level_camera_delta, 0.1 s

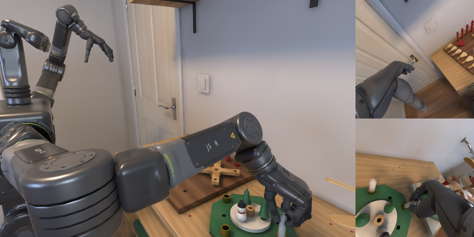R 218 343 380, -1 100 1, 95 1 -32, 5, tips 15 34 124, 24 54 125, 6 54 125, -10 43 56, -22 42 51. L -378 -16 1043, 0 100 0, -86 0 -52, 96, tips 15 12 123, 21 -106 124, 4 -106 125, -13 -107 122, -28 -104 102. Base. Camera 437, -1 27 96, 100 4 0

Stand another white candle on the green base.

R499501500500500500495t501505499i499497499m500498500r500500500l500500500 L500500500 B500500500
